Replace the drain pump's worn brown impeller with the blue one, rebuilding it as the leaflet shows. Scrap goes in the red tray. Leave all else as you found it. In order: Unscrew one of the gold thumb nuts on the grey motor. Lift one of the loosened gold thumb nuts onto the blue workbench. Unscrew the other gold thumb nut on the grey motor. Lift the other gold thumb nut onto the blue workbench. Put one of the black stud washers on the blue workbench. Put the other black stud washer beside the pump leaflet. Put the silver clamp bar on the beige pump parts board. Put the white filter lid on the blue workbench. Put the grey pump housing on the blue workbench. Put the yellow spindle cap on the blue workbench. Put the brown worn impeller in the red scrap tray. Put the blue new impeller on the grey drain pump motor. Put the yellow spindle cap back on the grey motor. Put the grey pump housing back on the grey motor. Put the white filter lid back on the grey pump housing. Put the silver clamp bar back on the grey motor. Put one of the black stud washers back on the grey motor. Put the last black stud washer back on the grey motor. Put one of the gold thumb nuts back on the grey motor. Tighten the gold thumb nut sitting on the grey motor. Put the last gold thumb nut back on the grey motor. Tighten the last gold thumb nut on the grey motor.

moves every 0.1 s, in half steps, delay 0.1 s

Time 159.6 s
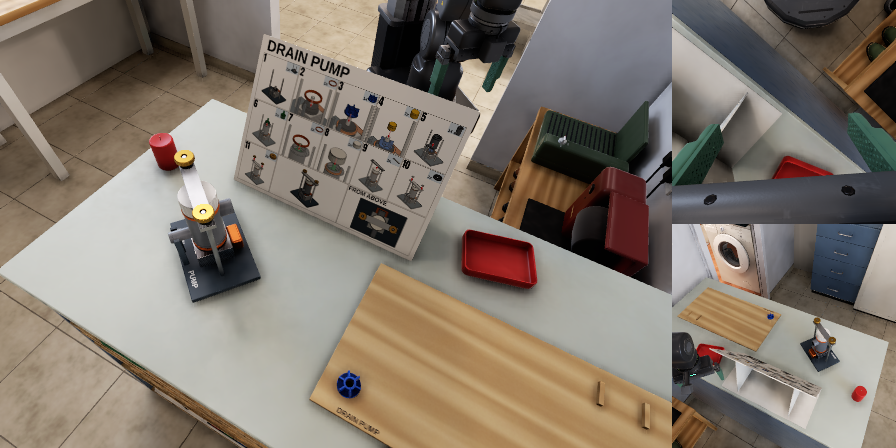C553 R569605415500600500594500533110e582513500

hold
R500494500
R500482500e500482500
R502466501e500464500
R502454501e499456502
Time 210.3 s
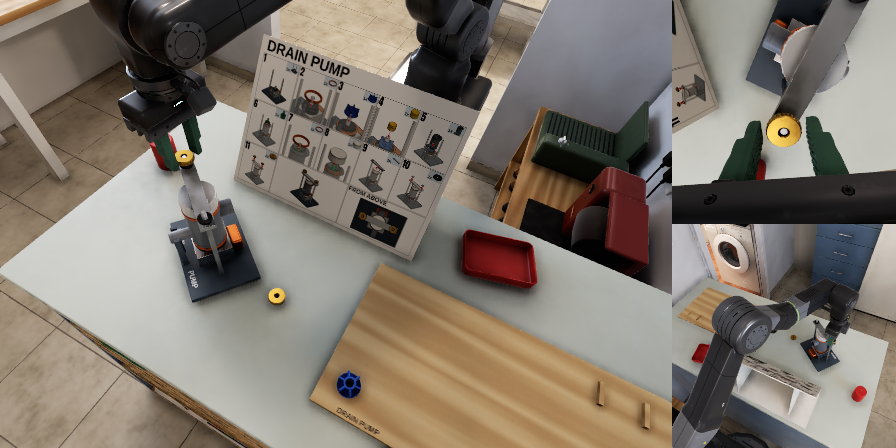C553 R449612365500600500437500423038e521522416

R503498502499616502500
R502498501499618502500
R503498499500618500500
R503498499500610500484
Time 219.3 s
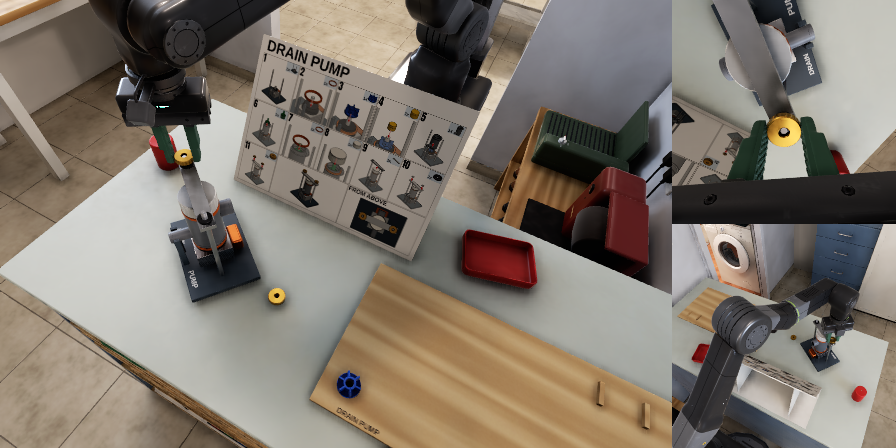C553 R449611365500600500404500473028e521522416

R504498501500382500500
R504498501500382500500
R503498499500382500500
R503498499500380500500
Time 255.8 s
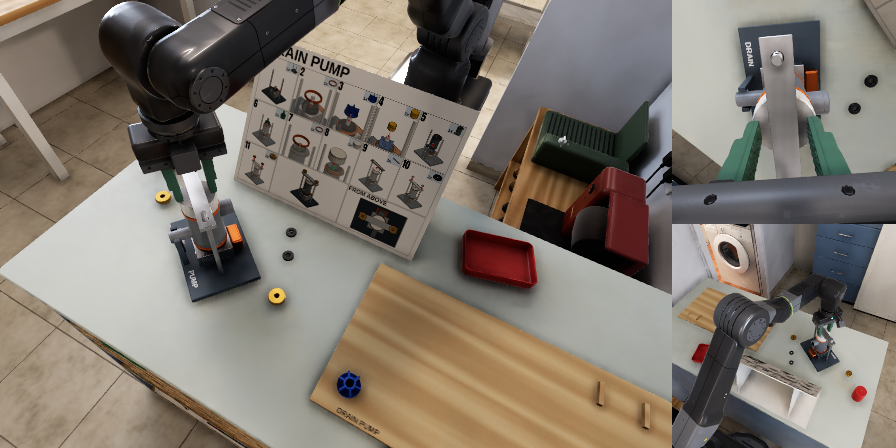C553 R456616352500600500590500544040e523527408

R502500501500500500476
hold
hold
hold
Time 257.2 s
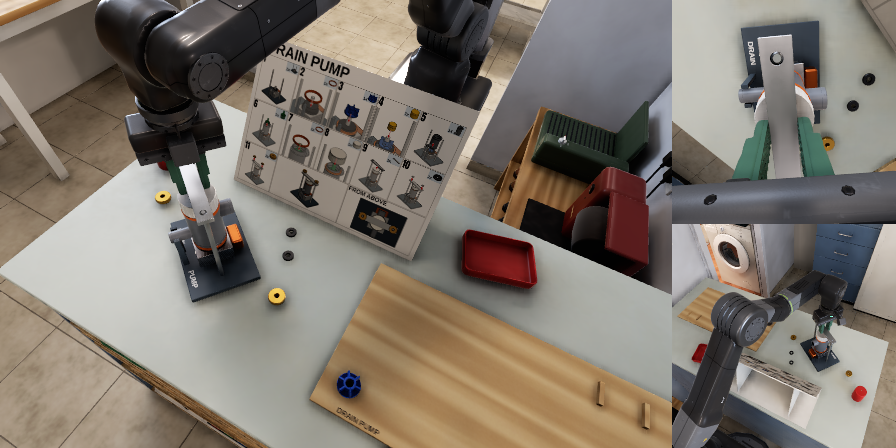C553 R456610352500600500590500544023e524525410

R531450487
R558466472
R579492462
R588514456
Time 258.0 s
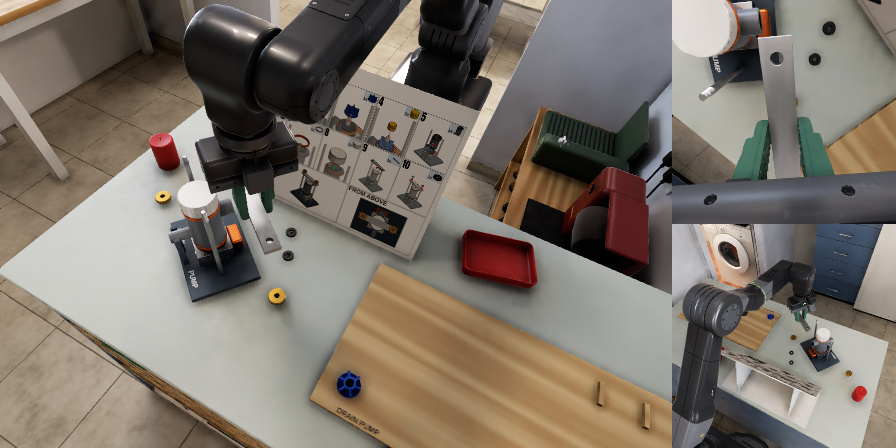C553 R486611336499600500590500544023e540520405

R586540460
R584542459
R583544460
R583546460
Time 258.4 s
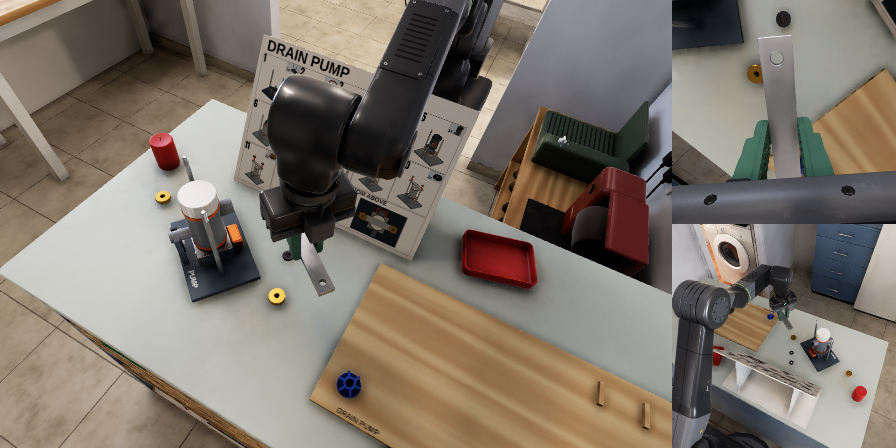C553 R502619328499600500590500544023e546522401

R580548461498500499500
R579550462
R578552461
R577554463
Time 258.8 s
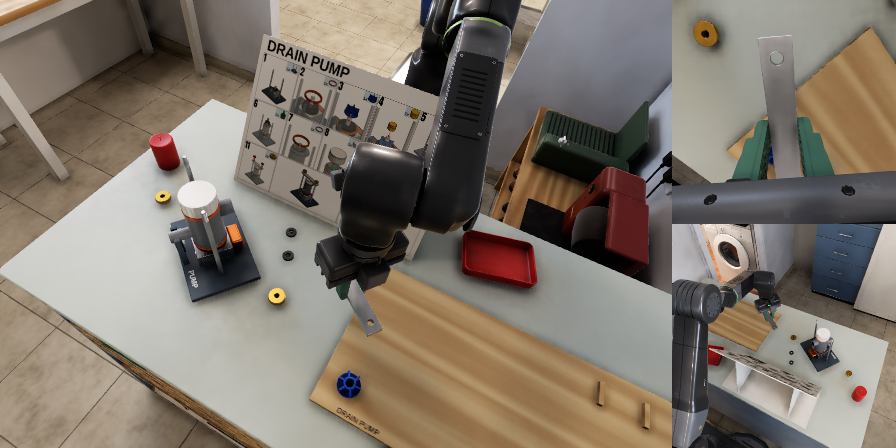C553 R520631319500600500590500544023e554526393

R574558463
R569562467
R557566474
R541566482
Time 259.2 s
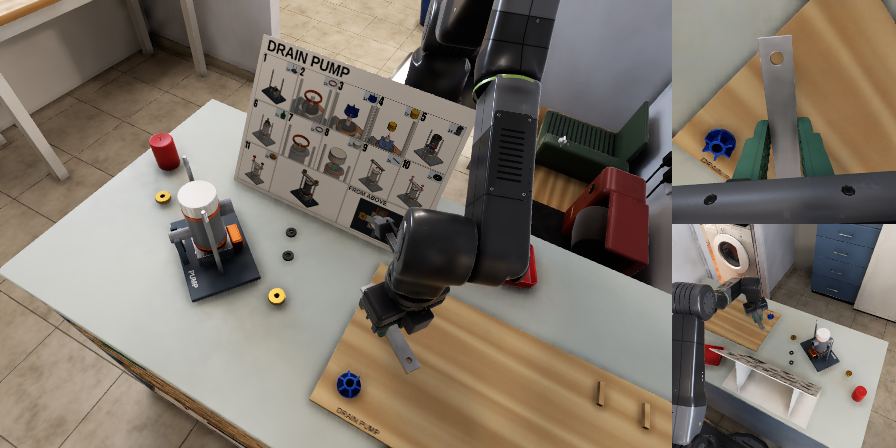C553 R537647310500600500590500544023e563536383

R520554492
R506540499
R499522502
R499512504500500500517
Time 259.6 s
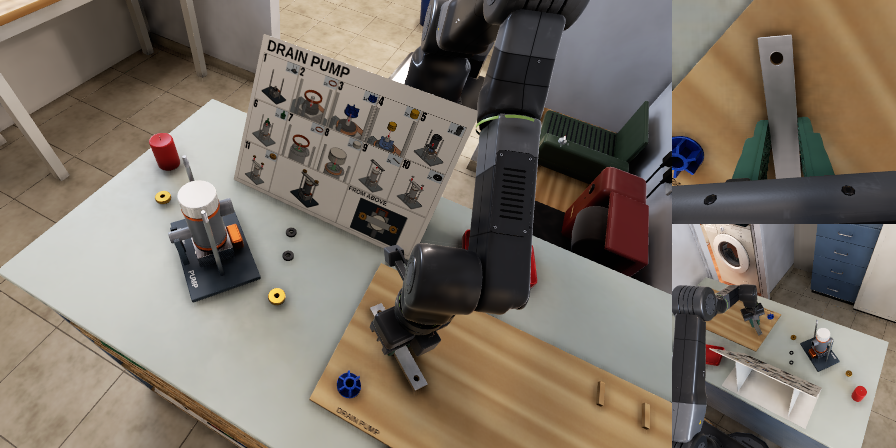C553 R540656308500600500590500544023e564542380

hold
hold
R499500502
hold
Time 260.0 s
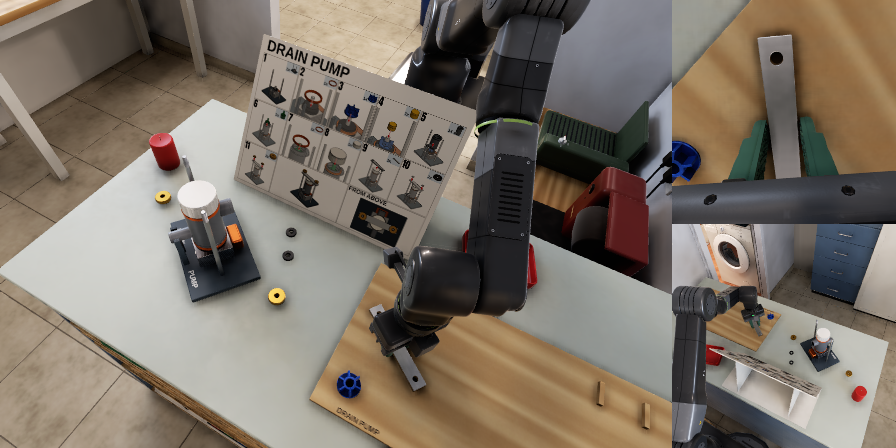C553 R540657309500600500590500544040e564543379

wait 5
R498498503
R496498502
hold
hold
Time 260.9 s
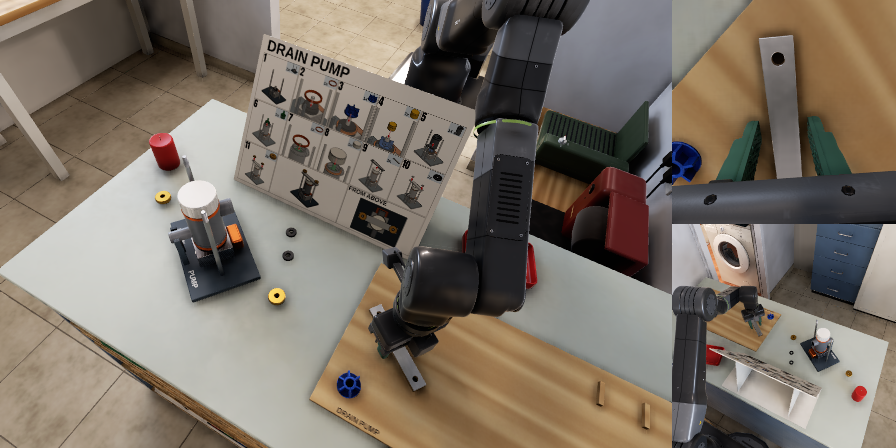C553 R540657309500600500590500544040e563543379

R501498503
R501496503
R501480503
R498460503
R487434508
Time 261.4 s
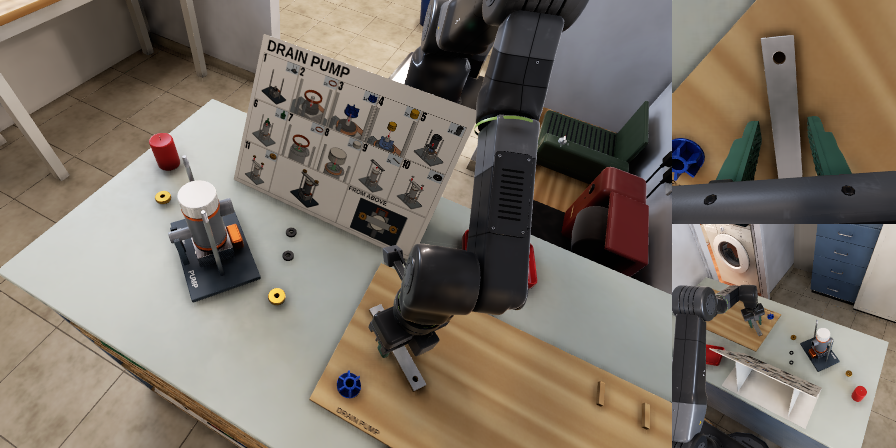C553 R539653309500600500590500544040e564540380

R474418516
R456412525
R440416534500500500534
R427426539
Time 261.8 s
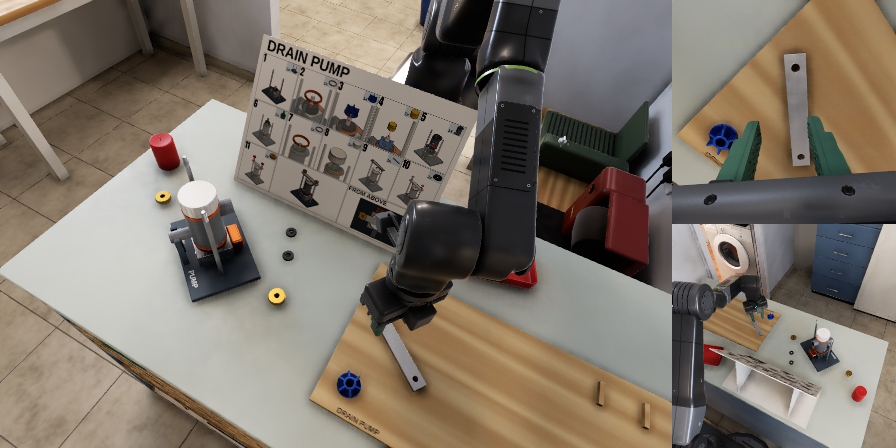C553 R532637312500600499590500544040e561533386

R422434543
R416440544
R415444546
R412450546
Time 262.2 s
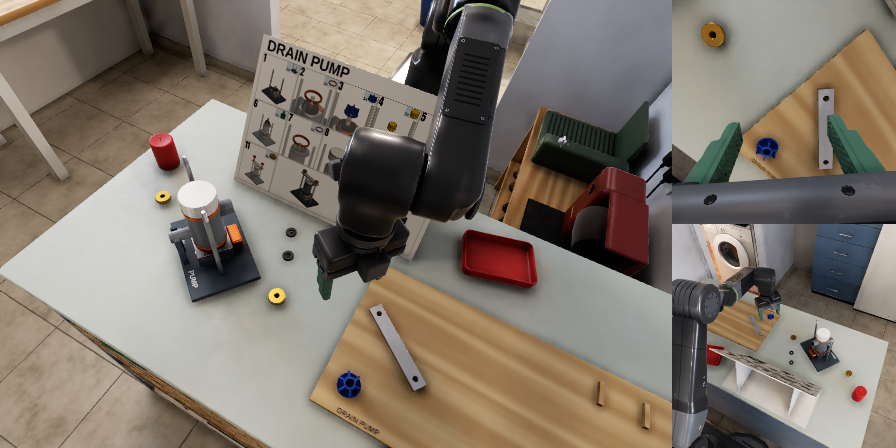C553 R512622323500600499590500544074e551523397

R411454548
R410460550
R407462550
R406466549
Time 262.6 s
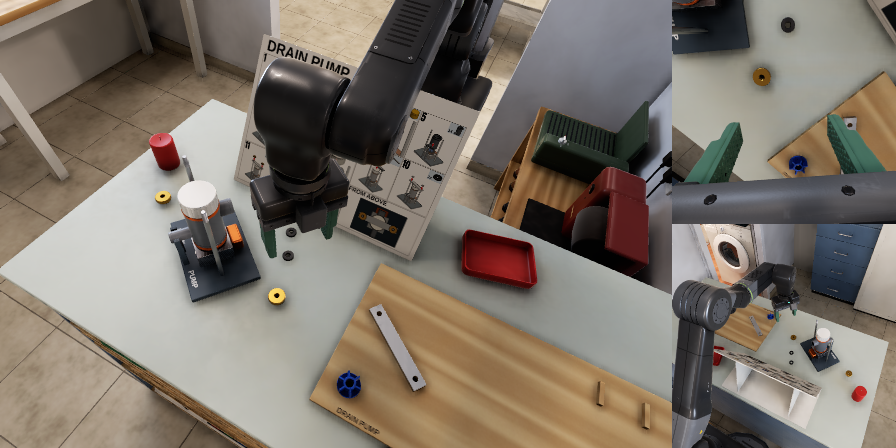C553 R492613333500600499590500544074e543520404

R407470550
R406474552
R406480552500502500500
R404492551
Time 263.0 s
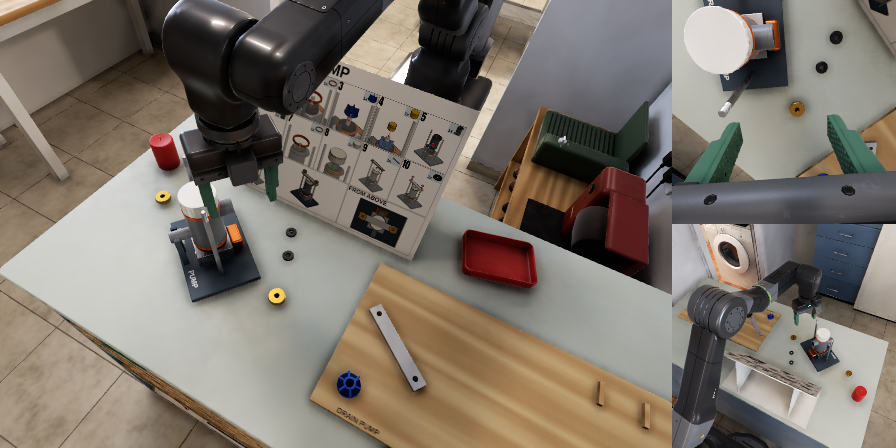C553 R471607344500600499590500543074e532521408

R411504548
R436518536
R464526521
R486516510
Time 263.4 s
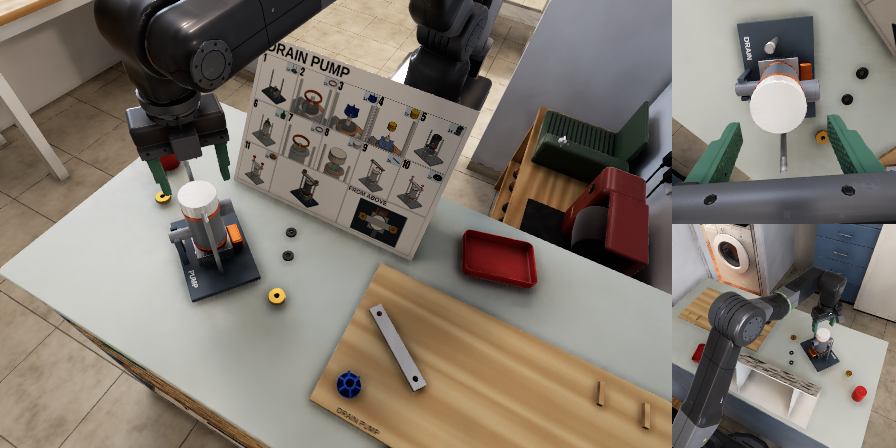C553 R457610351501600500590500543074e525524410

hold
hold
R503498499
R503502499
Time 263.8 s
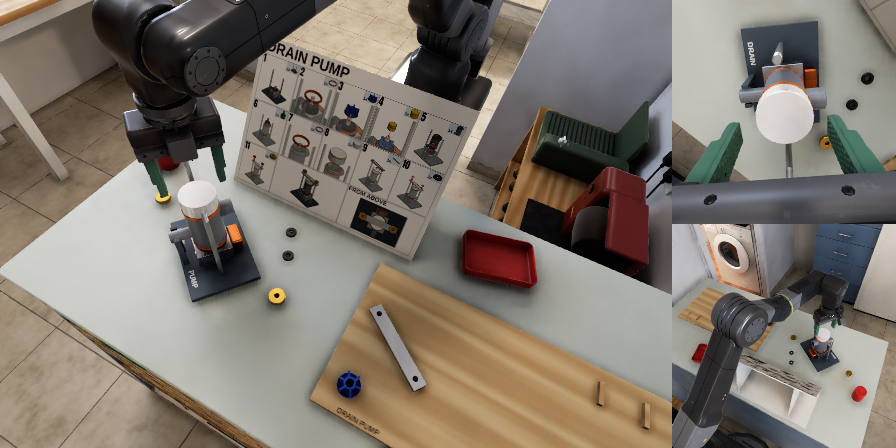C553 R456612352500600500590500543074e524525409

R503512499
R504526501502498501500
R504540501
R503546502
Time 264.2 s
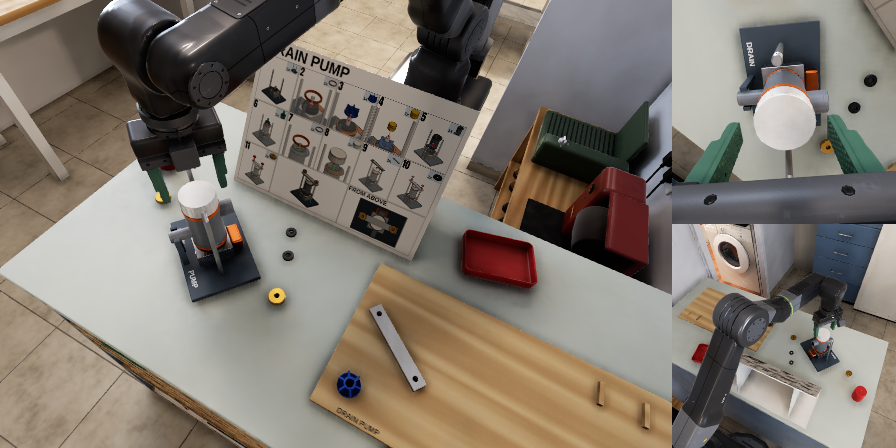C553 R456616352500600500590500544074e523526409

R502532501
R502512501
hold
hold
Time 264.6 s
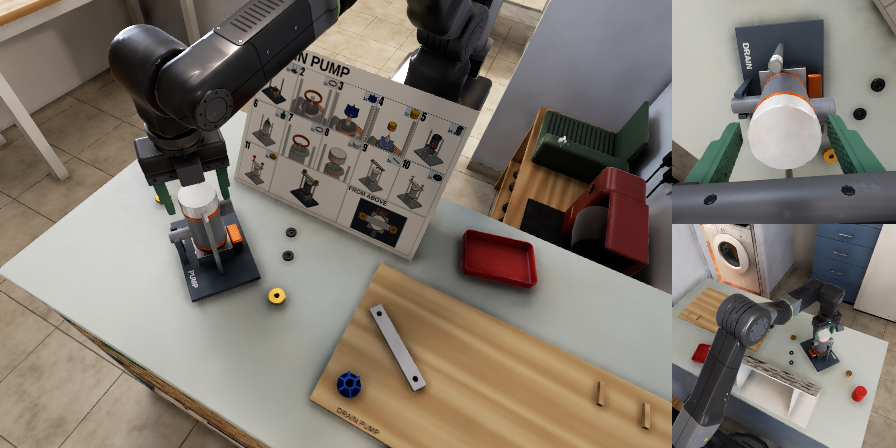C553 R456622352500600500590500544074e522528407

R502498501500500500478
hold
hold
hold
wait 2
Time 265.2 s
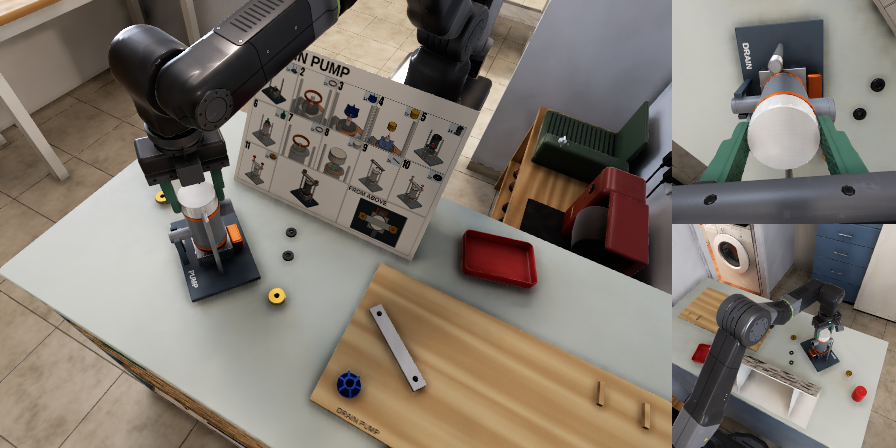C553 R456622352500600500590500544057e522529407

R503498502500500500493
R503498502500500500504
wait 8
R504498501
hold
hold
hold
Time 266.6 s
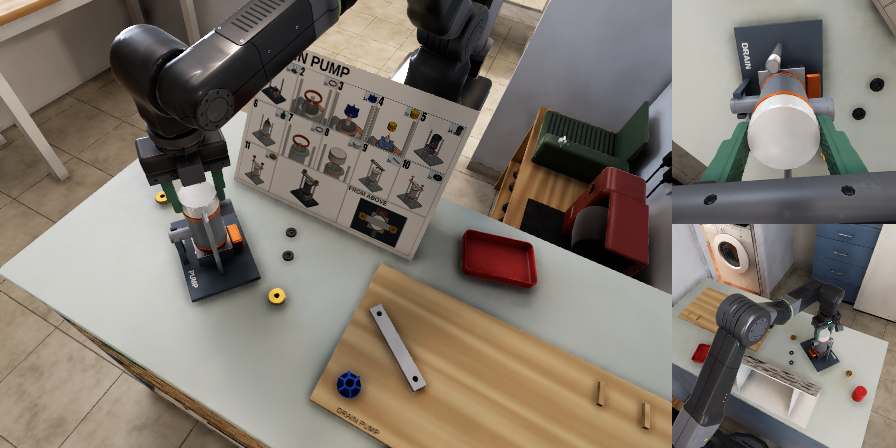C553 R456622352500600501590500544057e522528407

R503486502
R503472502
R502462501
R507460500
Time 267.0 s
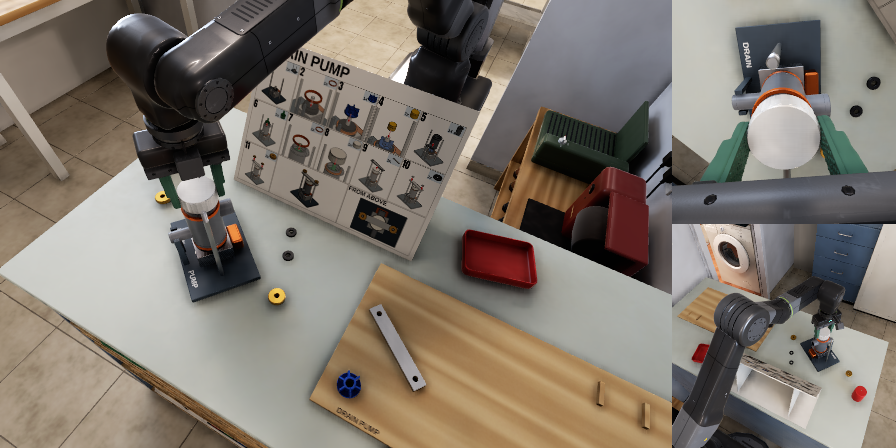C553 R457617352500600500590500544057e523527408

R531470497
R561486493
R579510491
R586530491
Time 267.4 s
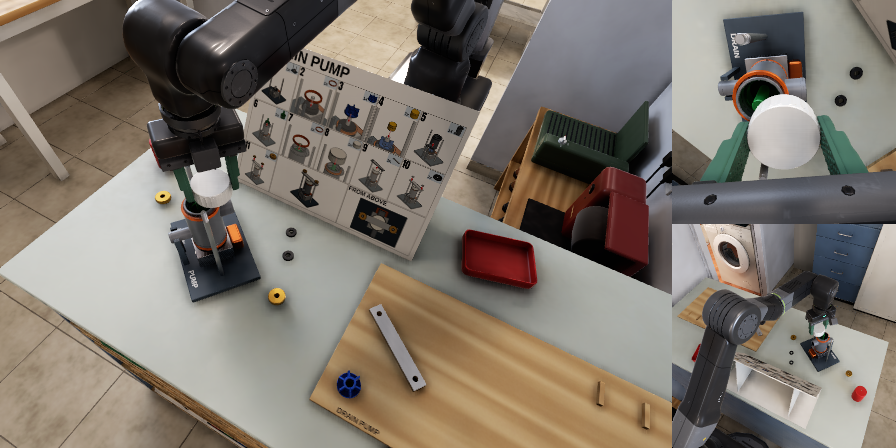C553 R465614350500600500590500544057e528523409

R586544491
R583548492
R581550492
R579552491
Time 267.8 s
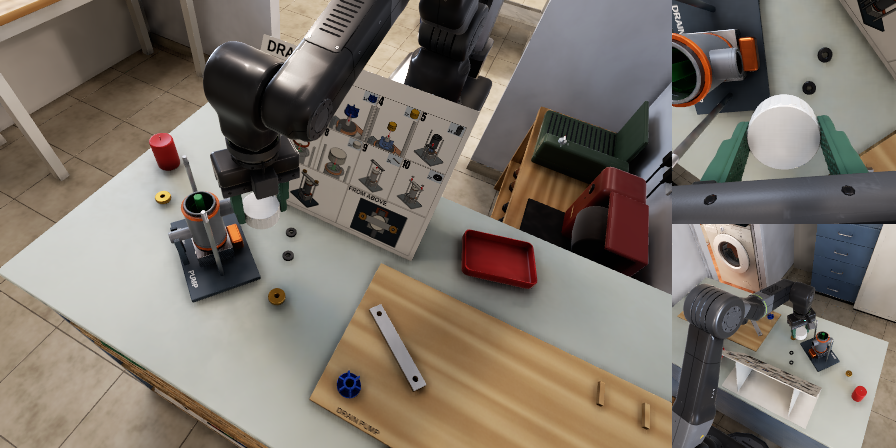C553 R486625348500600501590500544057e538519408

R574558491
R571562493
R568566493
R562570494
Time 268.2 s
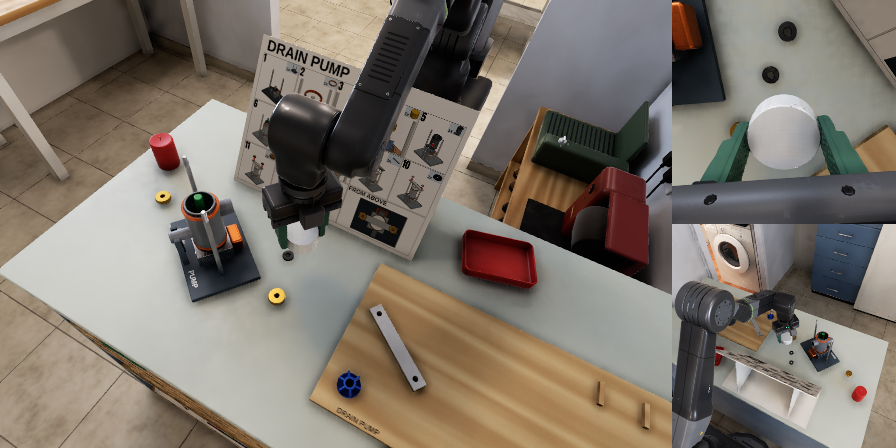C553 R499637346500600501590500544057e543520404

R546572497
R528568498
R514556500
R506542502
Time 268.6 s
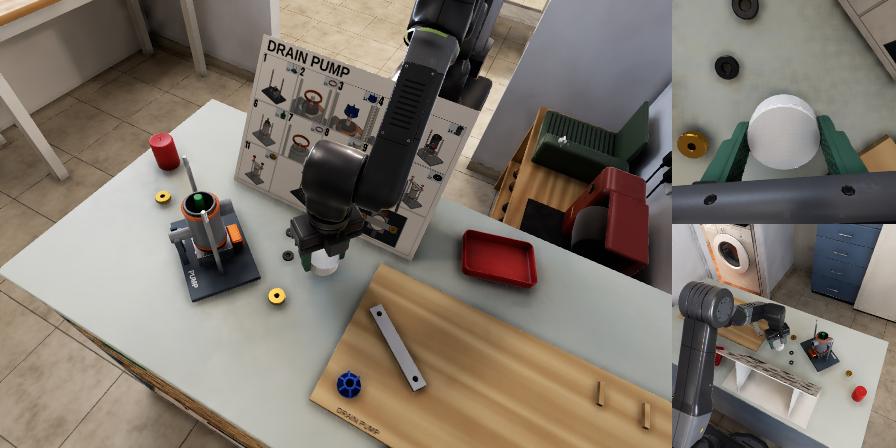C553 R508654345500600501590500544057e545527395

R501524503
R499512502500500500517
hold
hold
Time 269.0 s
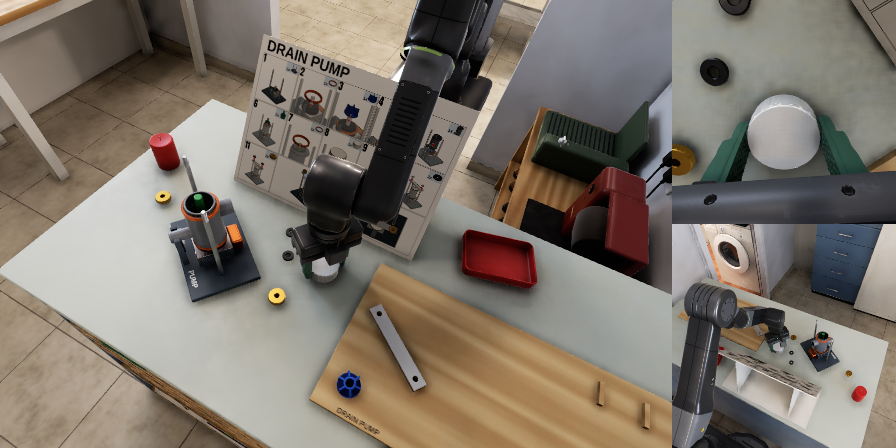C553 R508658345500600501590500544068e544529394

hold
hold
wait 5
R501486503
R501472503
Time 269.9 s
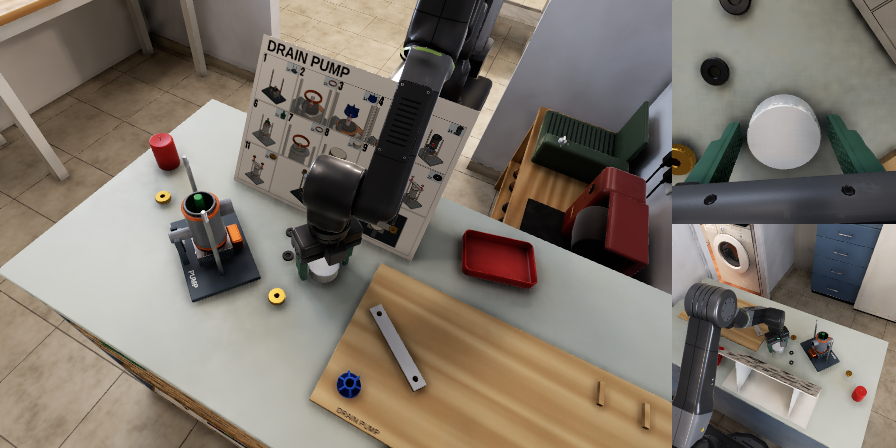C553 R508658345500600501590500544074e544529394

R501462503
R496456502
R481442504
R464432507
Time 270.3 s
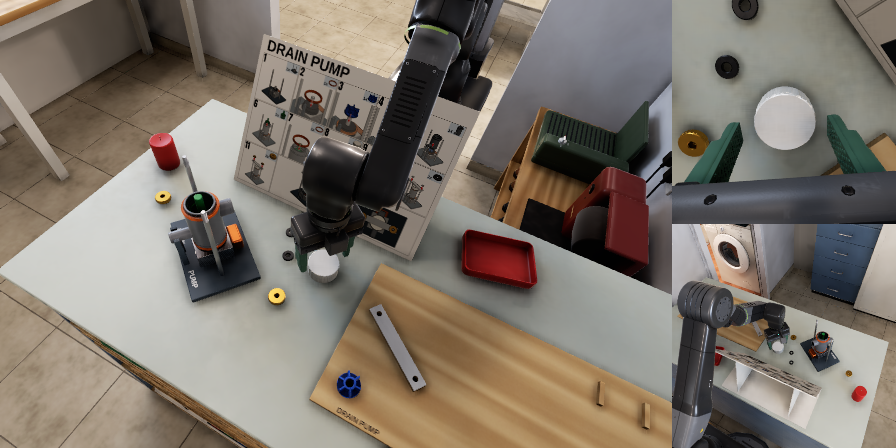C553 R506647345500600501590500544074e545523399

R446430509
R433432510500500500492
R427434511
R426438512
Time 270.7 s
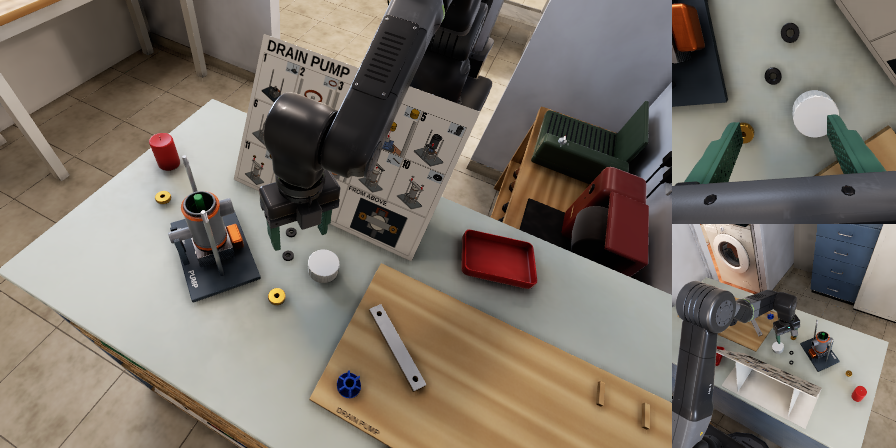C553 R495634347500600501590500544074e542520404

R424440511
R422442512
R419444512
R417448511
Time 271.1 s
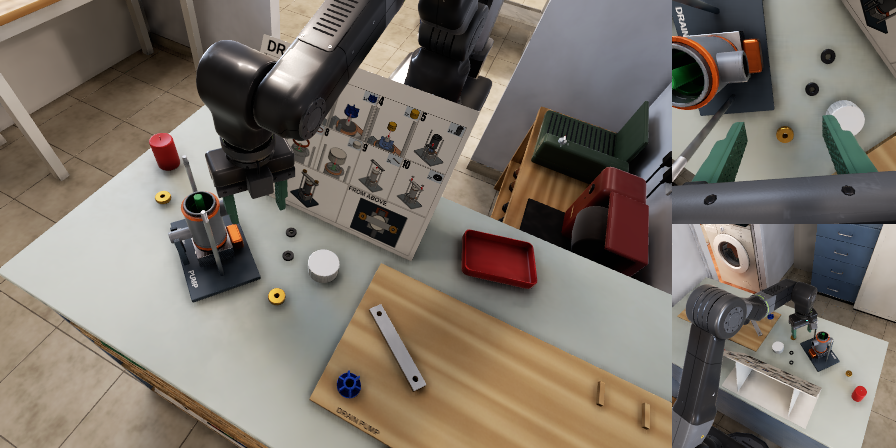C553 R475619349500600501590500544066e533520409

R419456512
R422466512
R440484510
R462502506
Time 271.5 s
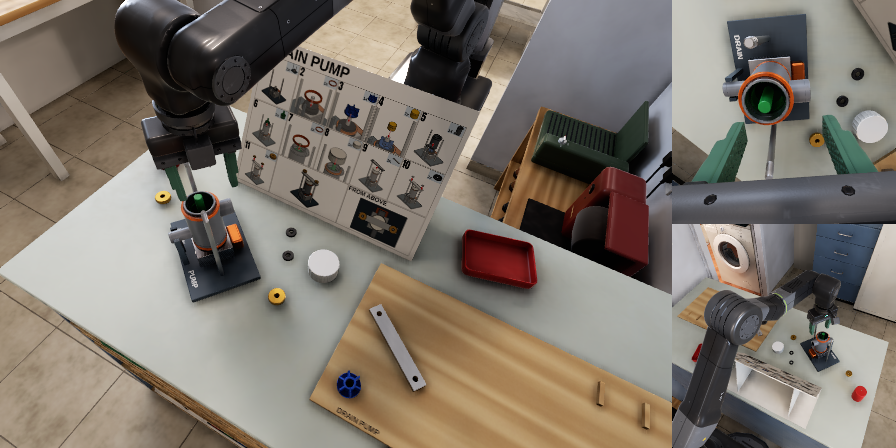C553 R459612351500600501590499544066e525525409

R483506503499500502500
hold
hold
hold
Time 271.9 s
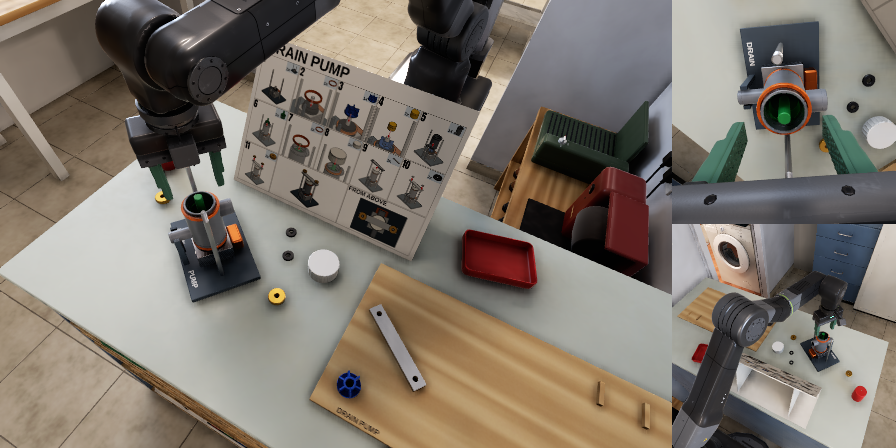C553 R456613352500600500590500544066e524526409

hold
hold
hold
R504498501
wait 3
R502512501
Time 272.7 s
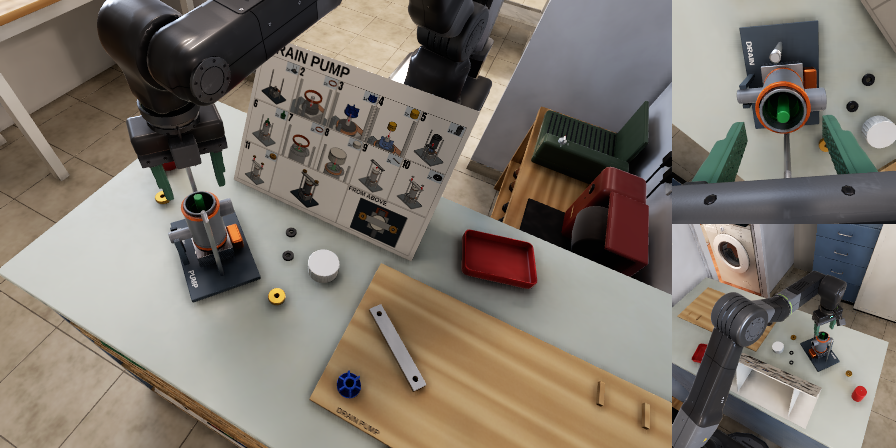C553 R456613352500600500590500544066e524526409

R501528503
R501540503
R502542501
R502530501
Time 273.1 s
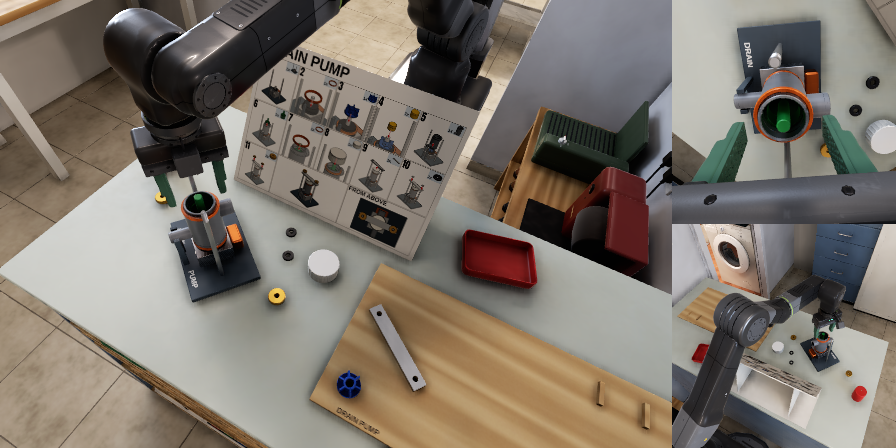C553 R456619352500600500590500544066e523527408

R502512501
R503500502
hold
hold
